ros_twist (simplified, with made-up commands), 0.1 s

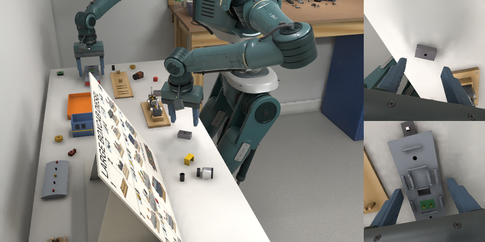R 521 -208 878, 0 0 -100, 100 -1 0, 73. L 265 308 913, -13 -22 -97, 86 -51 0, 58. Base. Camera 506 1295 1485, -20 -85 -49, -97 23 0

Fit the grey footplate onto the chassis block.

right_twist: {linear: {x: 0.000, y: 0.000, z: 0.000}, angular: {x: 0.00, y: 0.00, z: 0.00}}
right_gripper: {position: 0.073}
left_twist: {linear: {x: 0.000, y: 0.000, z: 0.000}, angular: {x: 0.00, y: 0.00, z: 0.00}}
left_gripper: {position: 0.058}
cmd_vel: {linear: {x: 0.000, y: 0.000}, angular: {z: 0.00}}
